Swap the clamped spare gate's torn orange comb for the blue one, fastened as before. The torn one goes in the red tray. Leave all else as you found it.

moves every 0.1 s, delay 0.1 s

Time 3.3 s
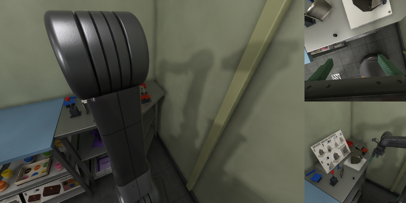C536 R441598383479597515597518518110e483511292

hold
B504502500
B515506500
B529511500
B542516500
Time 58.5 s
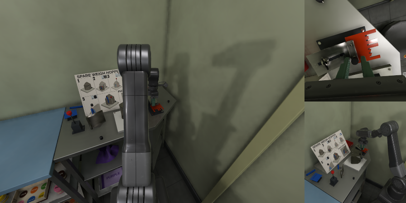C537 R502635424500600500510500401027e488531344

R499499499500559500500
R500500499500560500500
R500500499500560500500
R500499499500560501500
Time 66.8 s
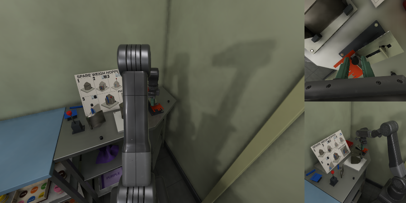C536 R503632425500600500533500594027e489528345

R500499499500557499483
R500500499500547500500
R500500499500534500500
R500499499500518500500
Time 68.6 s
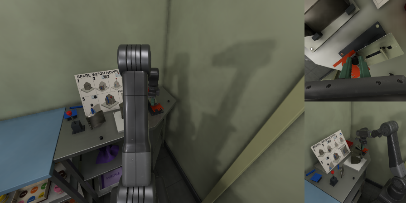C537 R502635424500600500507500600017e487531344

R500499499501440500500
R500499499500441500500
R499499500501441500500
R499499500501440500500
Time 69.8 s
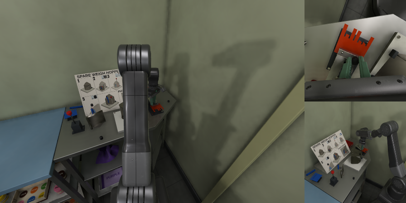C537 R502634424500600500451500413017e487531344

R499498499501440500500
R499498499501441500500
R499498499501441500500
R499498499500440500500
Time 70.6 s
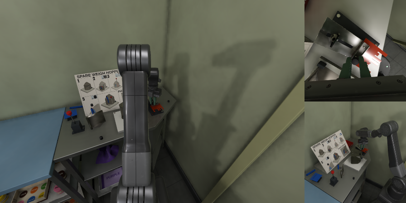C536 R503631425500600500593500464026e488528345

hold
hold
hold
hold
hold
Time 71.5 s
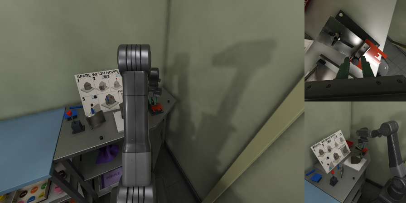C537 R502634424500600500590500456027e488531344

R499500499500552500500
R500499499500553500500
R500499499500554500500
R500499499500554500500
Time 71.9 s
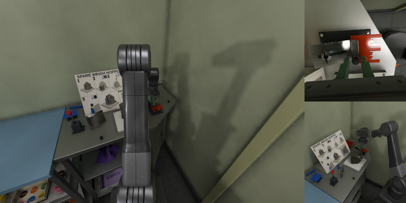C536 R503631425500600500534500406027e489528345

R500500499500553500500
R500500499500553500500
R500499499500554500500
R499499499500554500500
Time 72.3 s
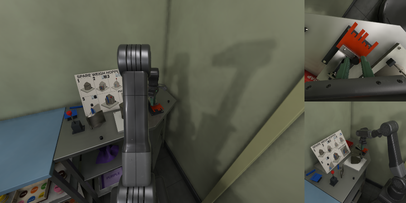C537 R502634424500600500455500411027e488531344

R499499499500553500500
R500499499500553501500
R500499499500553501500
R500500499500553500500
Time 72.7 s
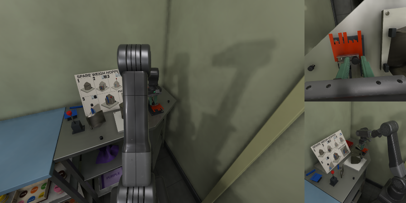C536 R503631425500600500404500470027e489528345

R499500499499553500500
R499499498500552500483
R500499499500543500500
R500499499500530500500
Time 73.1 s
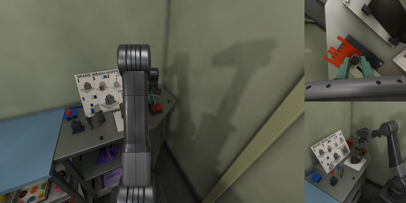C536 R503632425500600500411500546027e488528345

R500500499500516500500
hold
hold
hold
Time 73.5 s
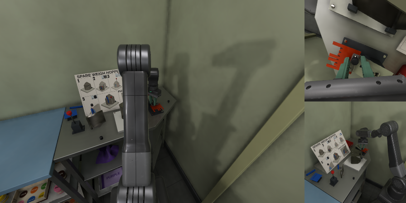C536 R503632425500600500422500563027e488528345

R500499499
hold
hold
R500499499500489500493
R500499499500476500500
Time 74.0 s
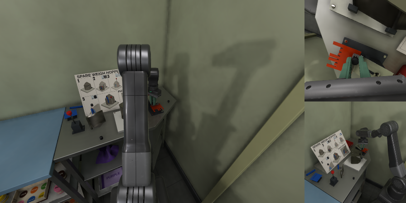C537 R502634424500600500421500562016e487531344

R500498499500463500500
R499498500500453500500
R499498500500448500500
R499498500501446500500
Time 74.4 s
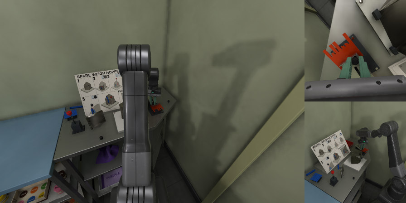C537 R502634424500600499400500506016e487531344

R499498500501446500500
R499497500500447500500
R499497499500447500500
R499497499501446500500
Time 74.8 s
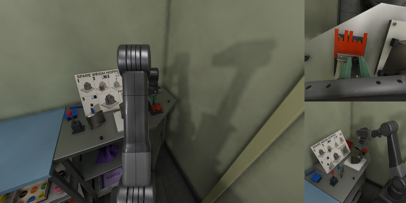C537 R502634424500600499426500433016e487531344

R499497499501446501500
R499496499500447500500
R499496499500447500500
R499496499500446500500
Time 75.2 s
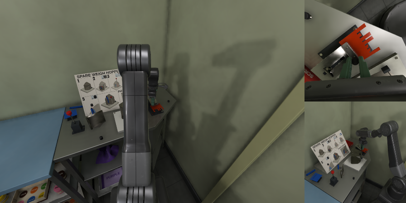C536 R503632424500600500498500400016e488528344

R499496499501446500500
R499496499500447500500
R499495499500447500500
R499495499500448501500
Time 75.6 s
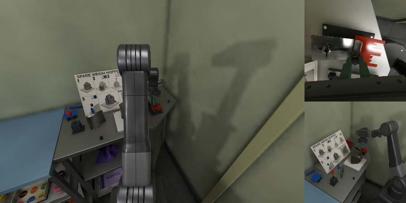C536 R503631425500600500571499430016e488528344

R500499499500458500500
R500501500500470500500
R500500499500484500500
hold
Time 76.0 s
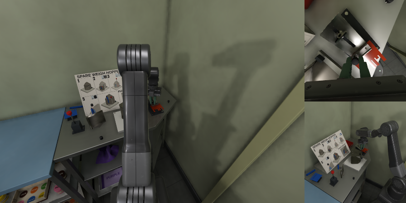C536 R503631425500600500598500478016e488528345

hold
hold
R500496499
R501492500500502500500
R505488502500510500500
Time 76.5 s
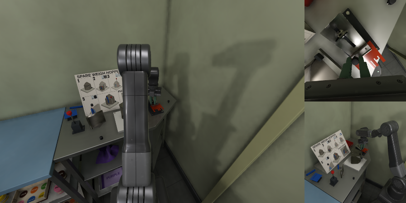C536 R503630425500600500598500479016e489528344

R510486504500520500500
R517488508500530500500
R522492511500538500500
R524496513500542500500
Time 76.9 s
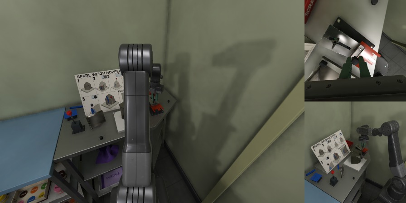C537 R507628427500600500588500453016e489531344

R526498513500542500500
R526499513500542500500
R526500513500543499500
R523503511500543499500
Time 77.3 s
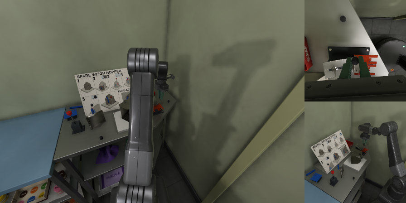C536 R518624433499600500543500410016e495532350

R519506509501543500500
R512512506501543500500
R506518503500543500500
R501524500500543500500
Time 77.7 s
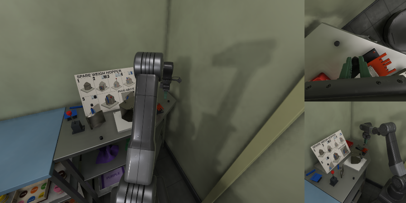C536 R527627438500600500479500402016e499537355

R500526499500543500500
R499525499500541500500
R499524499500537500500
R499519499500528500500
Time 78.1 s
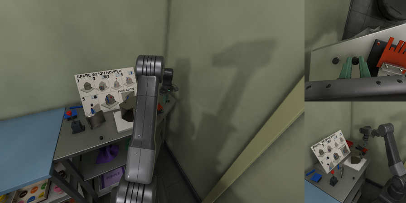C536 R527639438500600500425500434016e500540359

R499514499500518500500
R499508498500509500500
R500503498500503500514
R500500499
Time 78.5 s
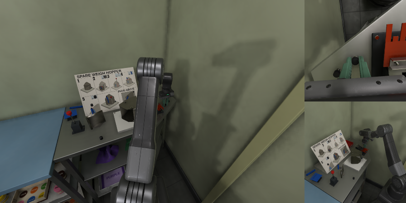C536 R527646438500600500409500459016e500543361

hold
R499500499
hold
hold
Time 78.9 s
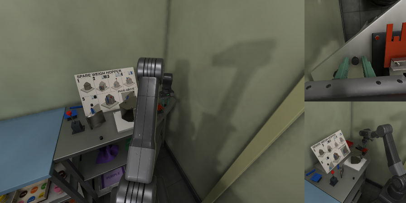C536 R527646438500600500408500460030e500543361

hold
R499494499501500500500
R498487499503500501519
R496475499508500503500
R493464498513500506536
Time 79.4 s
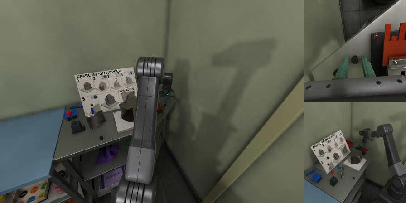C536 R527644438499600502409500460030e500541360

R486460495518500508500
R480464491521500509514
R470476485522500510500
R463489481522500510500
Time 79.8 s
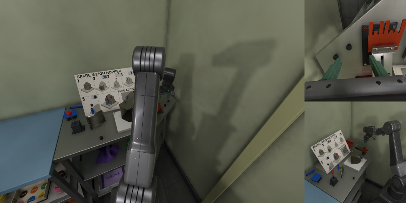C537 R521631436488596526408500460068e498531343

R465500481521500509500
R473508485518500508500
R486514491512500505500
R495517497507500503500
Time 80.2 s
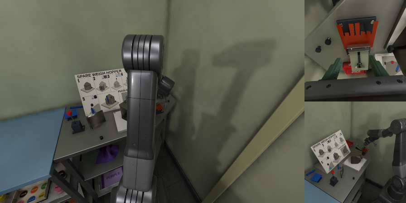C535 R508627431476581554409500459068e498519332

R498514499
R499508499500500501477
R500503499
R500501499
